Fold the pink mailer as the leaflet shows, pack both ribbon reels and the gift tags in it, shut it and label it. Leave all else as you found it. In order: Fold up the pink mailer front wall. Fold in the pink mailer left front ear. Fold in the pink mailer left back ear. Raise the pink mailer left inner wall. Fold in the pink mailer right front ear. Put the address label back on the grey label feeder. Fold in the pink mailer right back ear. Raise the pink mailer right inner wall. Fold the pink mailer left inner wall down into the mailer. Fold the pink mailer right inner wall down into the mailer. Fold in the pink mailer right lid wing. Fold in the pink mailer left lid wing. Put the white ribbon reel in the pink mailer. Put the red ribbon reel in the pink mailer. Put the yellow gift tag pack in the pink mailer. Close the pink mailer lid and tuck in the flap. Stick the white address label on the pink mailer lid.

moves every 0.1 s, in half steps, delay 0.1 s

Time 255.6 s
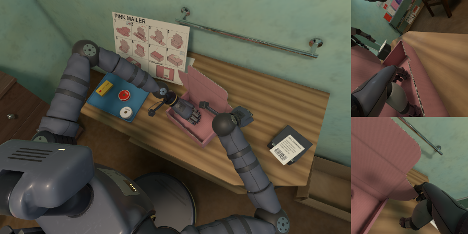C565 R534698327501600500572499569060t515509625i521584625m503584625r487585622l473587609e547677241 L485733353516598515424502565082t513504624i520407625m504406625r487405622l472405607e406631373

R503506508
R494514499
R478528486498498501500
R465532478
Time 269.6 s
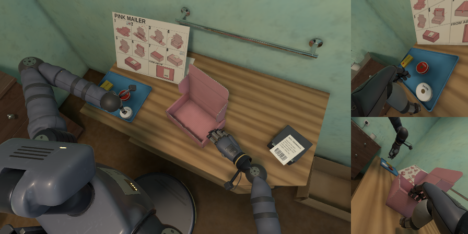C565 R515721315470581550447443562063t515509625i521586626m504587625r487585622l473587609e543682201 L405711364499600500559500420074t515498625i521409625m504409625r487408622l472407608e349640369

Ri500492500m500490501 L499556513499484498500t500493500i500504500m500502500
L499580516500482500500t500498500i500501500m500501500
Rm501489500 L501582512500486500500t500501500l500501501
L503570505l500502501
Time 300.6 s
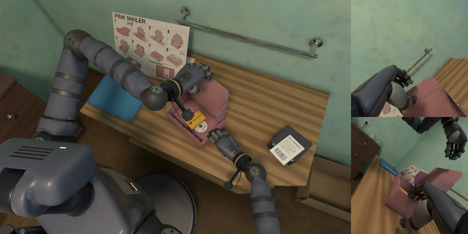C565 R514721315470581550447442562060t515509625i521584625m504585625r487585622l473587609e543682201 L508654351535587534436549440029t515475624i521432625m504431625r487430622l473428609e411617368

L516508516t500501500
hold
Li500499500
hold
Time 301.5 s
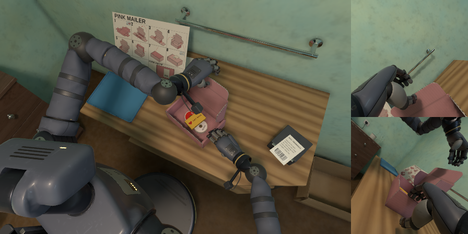C565 R514721315470581550447442562061t515509625i521585626m504585625r487585622l473587609e543682201 L512656355536587534437550440030t515476624i521431625m504430625r487430622l473428609e411619368

hold
Rm501483499 L508526511
L515548519t500496500i500503500m500503500r500504500l500504500
L514558517i500504500m500504500r500505500l500505500
Ri500497499 L510552510t500496500i500504500m500504500r500505500l500505500
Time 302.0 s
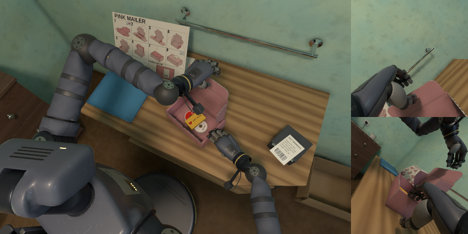C565 R514721315470581550447442562061t515509625i521585626m504585625r487585622l473587609e543682201 L514662357536587534437550440027t515474624i521432625m504432625r487432622l473431609e413624370

L505534504502500499500t500496500i500504500m500504500r500505500l500505500e507516503
Rm500483498 L502516503503500498500t500496500i500504500m500504500r500505500l500505500e503504500
L501508502503500498500t500496500i500504500m500504500r500505500l500505500e502500499
L501508502502500496500t500496500i500504500m500504500r500505500l500505500
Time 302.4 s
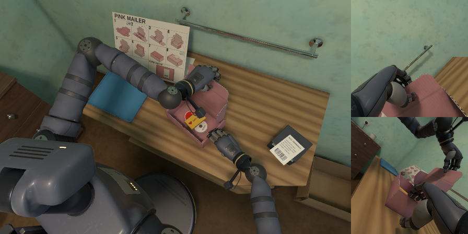C565 R514721315470581550447442562060t515509625i521584625m504585625r487585622l473587609e543682201 L514668357537586535437551441016t515469624i521438625m504437625r487439622l473437609e414626370

L504506502502500496500t500496500i500504500m500504500r500505500l500505500
Ri500497501 L502508503503500498500t500498500i500505500m500504500r500505500l500502500
L501508502503500498500t500501500i500505500m500504500r500505500l500500499
L500510500504498495500i500505500m500505500r500505500
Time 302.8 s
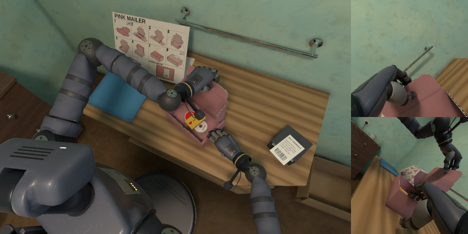C565 R514721315470581550447442562060t515509625i521584625m504584625r487585622l473587609e543682201 L514668357540584537439554443009t515466624i521443625m504442625r487445622l472440610e414627370

L495510496514498485500i500505500m500505500
Ri501497500 L488512489524500476500i500505500m500505500r500501500
Rm501483498 L481514484528500471500t500494499i500503499m500500499r501502499l500499500e513528501
L480520482530500469500t501486496i499508496m500500499r501503499e519532499
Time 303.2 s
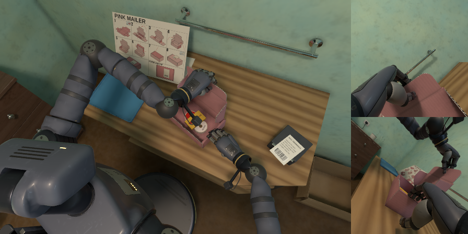C565 R514721315470581550447442562060t515509625i521584626m504584625r487585622l473587609e543682201 L512669355550573547447569450008t515468625i521444627m504448625r487448622l472440609e415631370

L480526482530500469500t502479493i499513494m500502498e525538494
L481532484527500469500t502480493r500504498l500501500e530544491
L484538484527498469500t502482494r501506497
L486542488527498472500t502484494e529562492
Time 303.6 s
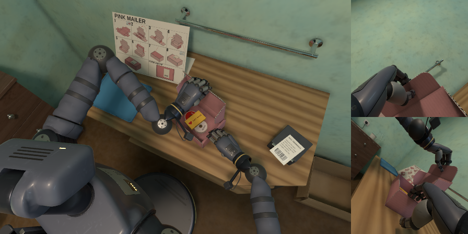C565 R514721315471581550447442562060t515509625i521584626m504584625r487585622l473587609e543682201 L508671351564548560465587466001t515463623i521447625m504447624r487447622l472438609e421639369

Re502500503 L491546491524500476500t501486495m501504498l501502500e517574493
L495548496520500479500i499511496m501506497r501508496l500501500e507578495
Rm501484498 L499550498514500485500e501574494
L501544502510500490500e495566493
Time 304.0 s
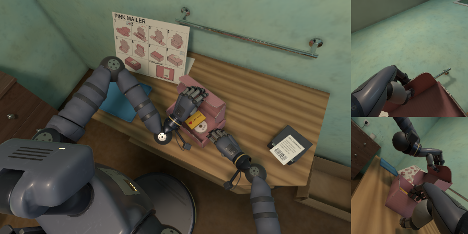C565 R514721315471581550447442562060t515509625i521584626m504584625r487585622l473587609e543682201 L505677349570528566480596481000t515460623i521447625m504447624r487447622l473440609e423650368

L502530503505500494500t502487495r501505498
hold
Ri500498500m501484498
hold
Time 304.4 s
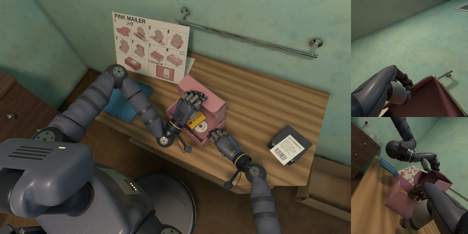C565 R514721315471581550447442562060t515509625i521584626m504584625r487585622l473587609e543682201 L505681348571520567485598486000t515462623i521448625m505448624r487449621l473440609e422658368

R500522497 L504510502t501489496i500507497m500503499r501503499
R502498496487498495500i499498500 L499514498t500496499i500502499m500501500r500501500
R505468494484498491500i499498500 L494518495t500501500i500499500m500499500r500499500l500499500e491522501
R520440493487500492500 L491522491t500502500i499498500m500498500r500498500l500498500e489534498
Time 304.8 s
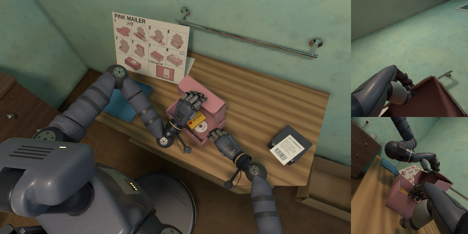C565 R515718314472585545445447565053t515509625i520583626m505572624r487585622l473587609e545678201 L504683347571520567485598486002t515463624i521446625m504446625r487447622l472440609e422660367

R535424498i500501500m500507501 L488522489t500503500i500498500m500498499r500497500l500496500e489532498
R557432519m499514502 L485522486t500504500i500498499m500498499r500497500l500495500e486536498
R575450545m499513502 L484522484496500505500t500512500i500488500m500488500r500487500l500490500e479542498
R578468570 L484522484493500507500i500482499m500489499r500482498l500490500e474542498
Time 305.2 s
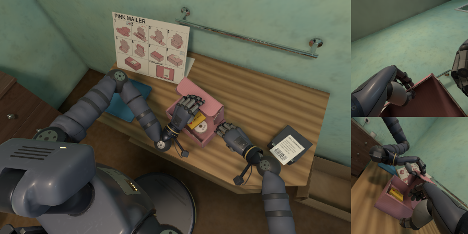C565 R526704318474586543445450566059t515509625i520583626m504582625r487585622l473587609e548672205 L501686344571522567484598485017t515469624i521438626m504437625r487439623l472433609e418668367

R568482587 L482520485493500507500t500508500i500485498m500487499r500483499e473542497
R541494593 L479520480493500507500i500492498m500492499r501492498e472544495
R511502592 L478520479492500510500t500502501r501501500e471544493
R474510567 L475522478491500511500i500501500m500501500r500504500e470546492
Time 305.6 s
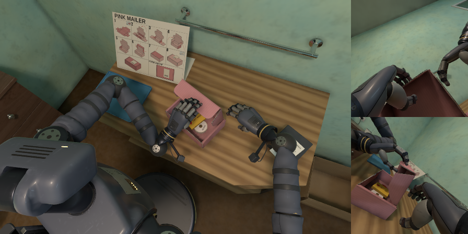C565 R535702337473586543445450566060t515509625i520584626m504584626r487585622l473587609e549675225 L497690340569529566479596480041t515477624i521421624m504421624r488423621l472426609e413676366

R448516534 L475524478488500511500i500503500m500504500r500505501e468548488
R441516500 L477528477488500514500i500505501m500505501r500505500e468548486
R448516478 L477532477488500514500i500506501m500507500r500506500e467548484
R463516472 L475540478484500516500i500505501m500508500e466550480
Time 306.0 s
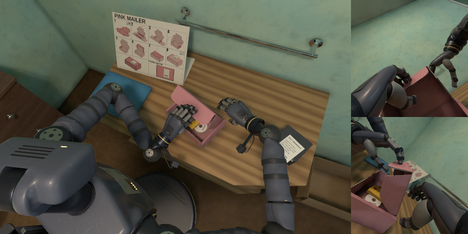C565 R524705339474586543444450567060t515509625i520584626m504584626r487585622l473587609e549677226 L491695335566540563471591472040t515478625i521425625m504421626r488428622l472426609e406686364

R475514478 L476546480483500517500i500505500m500510499r500502500e465550478
R484516484 L481550484484500519500i500504500m500510499r500499500e464548476
R485518486i501501500 L485548486484500519500i500502500m500508499r500498500e466544475
R486516488 L488546489484500519500i500501500m500503500
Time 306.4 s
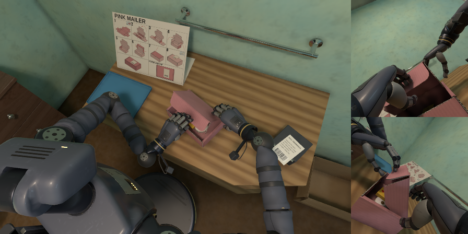C565 R520708335474586543445450567060t515509625i520584625m504584626r487585622l473587609e548678221 L486705331561555557460583462033t515478625i521429625m504432625r488429622l472426609e399696359

R486516488 L491544491484500516500m500498501
R488518489 L494542495486500515500m500496501
R491518491 L495538496488500514500
R491518491i501499500 L493534497489500512500i500498501m500498500
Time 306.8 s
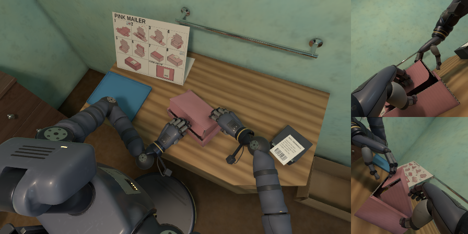C565 R518711333474586543445450567061t515509625i521585625m504584626r487585622l473587609e548679219 L484713328555567551452575454032t515478625i521431625m504430625r488428622l472426609e396699357

R493516493 L492530496492500510500
R494514495 L494524495i500497501
R494516495i501498500 L494516495m500497500
R494518495i502497500 L490494492497500502500i500497500
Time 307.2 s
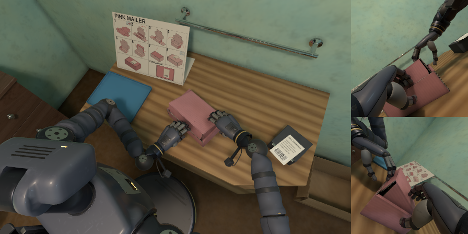C565 R517714332474586544445449566061t515509625i520587625m504584626r487585622l473587609e547680218 L482718327552570549449571452034t515478625i521429626m504428625r488428622l472426609e395701355

R491524494i502496500 L485472493496498505500m500499500
R494524495i501495500 L486458498492498510500i500500499m500501500e495504496
R495524496 L491452504486500515500e497498502
R498522497i501495500 L493450517484508519500i500501500
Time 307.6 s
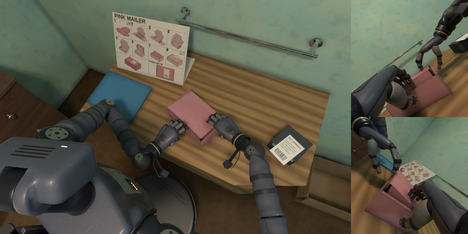C565 R515718331474586544445449566061t515509625i522586625m504584626r487585622l473587609e546682217 L480711326546577544444564447035t515478625i521428625m504428625r488428622l472426609e394701355

R498522497m500500499 L497448534482516520500
R499522498i500496500 L501454550482522523500
R498518501 L502460555483524521500
R500516500 L501476536489518512500
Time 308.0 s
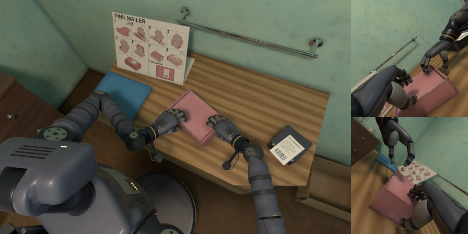C565 R515720330473586544445449566061t515509625i522584625m503586625r487585622l473587609e545684217 L479701335538588528428547449034t515478625i521428625m504429625r488428622l472426609e387689365

Ri499497501 L499492513
Rm501497501
hold
Rm501496500
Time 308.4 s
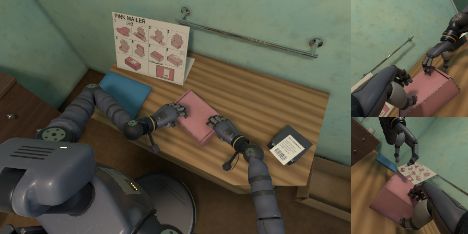C565 R515721330473585545445448566062t515509625i522585626m503587625r487585622l473587609e545684217 L479700336538589525426545451034t515478625i521428625m504429625r488428622l472426609e384686367

Rm501495500
Ri499496500 L500500503
Rm501495500
Ri499496500m501494500 L500498503
Rm502494500 L500500503
Ri499496499
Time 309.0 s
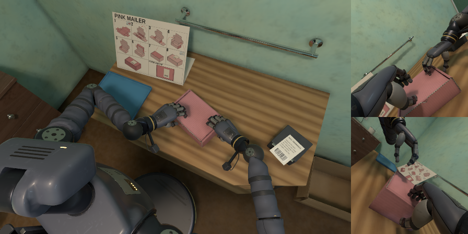C565 R515721330473585545445448566061t515509625i521584626m504586625r487585622l473587609e545684217 L479700336538589525426545451034t515478625i521428625m504429625r488428622l472426609e384686367

Rm502494500
R501500502m501493500 L490494514500506503500t500495500i500505500m500505500r500505500l500505500
R504476502e513476505 L475480537500516507500e434444524
R511454492500512497500t500508500i500499501m500499500r500492500l499493500e516462477 L469474553501530512500t500495499i500502500m500501500e403414529
R522440468509534499500t500511500i500502501m499504500r500488500l499489500e514446432 L479482554501544516500t501488497i500506499m500502499
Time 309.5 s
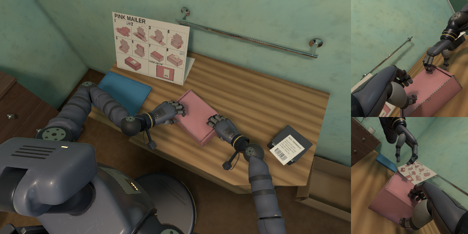C565 R516717331474586544445449567056t515509625i520581625m505580625r487585622l473587610e547680215 L475698341536590522420543457026t515474625i521433625m504433625r488433622l472430609e372676371

R521448453510540500500t500511500m499505500r500488500l500490499 L493492542501544516500t500499500i500501500m500501500
R515464462508532501500t500511500r500489500l500490499 L501496526501532512500t500503501
R512480479507522500500t500501500i500498500m500498500r500504500l500503500 L505502521500522507500
R511484485504518499500t501509497i500492499m500493499r500505500l500505500 L505506521499518506500
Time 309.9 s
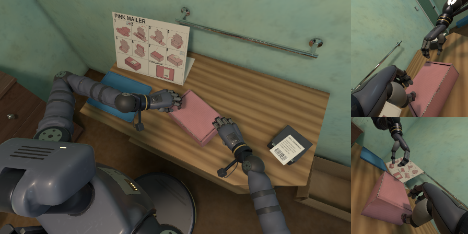C565 R520708323486583554463445575046t515523625i520583626m504585625r487570622l472573609e548670202 L474696348532594514408534481023t515471624i521434625m504433625r488433622l472431609e362665372

R507482483504516499500t500504500i501493500m500493500r500496500l500495500 L503504518500518507500
R505480479506516501500t500502500i501488500m500488500r500494500l500495500e491494470 L503502515500518507500
R510482479506518501500t500500501i500490500m500489500r500494500l500495500e478526462 L506504515500520507500
R517484476506524501500i500494500m500490500r500497500l500497500e471536455 L509508520501524509500
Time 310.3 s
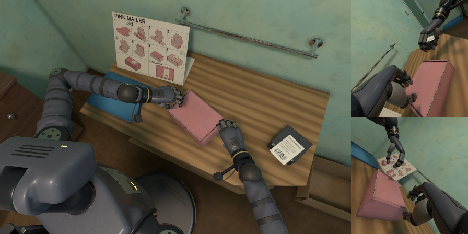C565 R522704319493581559472442577031t515527624i521571626m504574625r487569622l472572609e546668195 L474697352529595510405529494024t515473625i521434625m504434625r488433622l472431609e361661373

R523480474507528500500i500497500m500496500e467534452 L512506524501526509500
R522478472507528500500t500505499i500496499m500499500e465534454 L509506523500526510500
R527480469507530500500t501516496i499491498m500498499e461536454 L510508525501530512500
R536484465510538500500t500499500i500501500m500499500e451544451 L513512530500536514500
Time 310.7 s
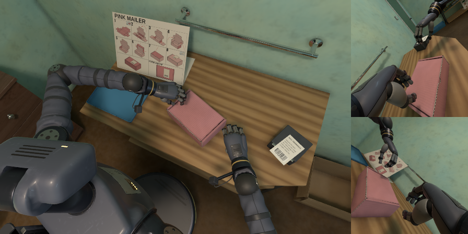C565 R526700315503578562485439578023t515528624i521566625m504568625r487567622l472569609e541673187 L476699356524597506403523510024t515473625i521434625m504434625r488433622l472431609e363657374

R547486462512544499500i500503501 L517512535501542516500
R557490460513548498500 L520514540503548518500
R565496457514552500500 L521516541502554520500
R570504456514556500500 L521516541500556522500
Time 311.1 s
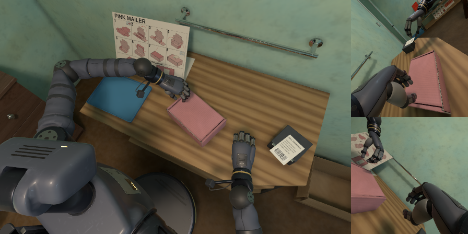C565 R538696306526572565512431572023t515528624i521566625m504567625r487567622l472569609e523690177 L480702365512599501410510543024t515473625i521434625m504434625r488433622l472431609e377656377

R571506458514558500500 L522516538502552520500
R570508461514556500500 L516510526501534512500
R570510464513556501500e402590551 L504504509501514504500
R566510466513554501500e410580567
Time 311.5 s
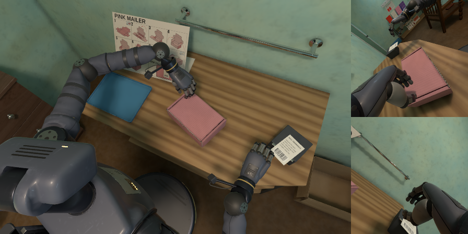C565 R554697296550565556538425554024t515528624i521566625m504567625r487567622l472569609e501710182 L483705371500600499427501568024t515473625i521434625m504434625r488433622l472431609e390657377

R561508469513550498500e418570579
R539508483507534500500
R515502497
hold
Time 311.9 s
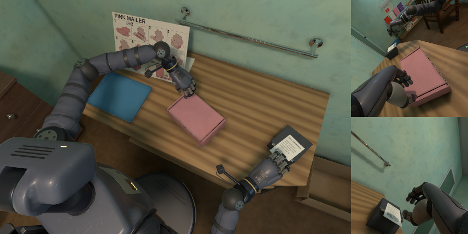C565 R565698290565562544551421535024t515528624i521566625m504567625r487567622l472569609e491719192 L483705371500600500427500569024t515473625i521434625m504434625r488433622l472431609e390657377

hold
L500500500
hold
R498500501
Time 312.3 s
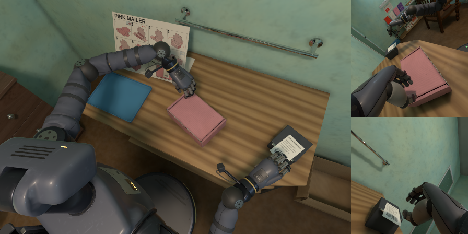C565 R565699290565562543551422535024t515528624i521566625m504567625r487567622l472569609e491720193 L483705371500600500427500568024t515473625i521434625m504434625r488433622l472431609e390657377

R496498498 L500498497
R496498498
hold
hold
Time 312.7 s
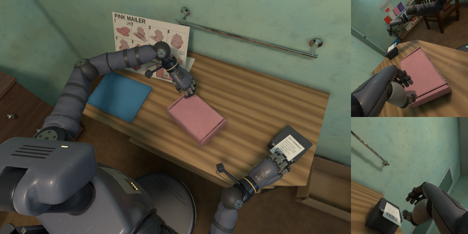C565 R565698290565562543551422535024t515528624i521566625m504567625r487567622l472569609e490720193 L483704371500600500427500568024t515473625i521434625m504434625r488433622l472431609e390657377

R500532500509500489500
R499564498517502479500e375532541
R497576502516502477500e351534577
R502566506512500479500
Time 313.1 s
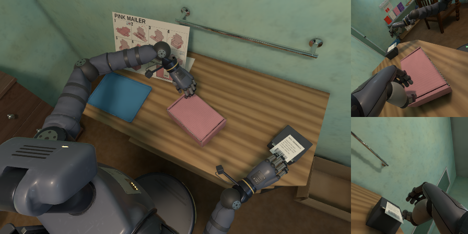C565 R565706290571552547544415528024t515527624i521566625m504567625r487567622l472569609e470725201 L483704371500600500427500568024t515473625i521434625m504434625r488433622l472431609e390657377

R511558512510500483500
R527544525
R539524531e521506558
R542508525e544506521
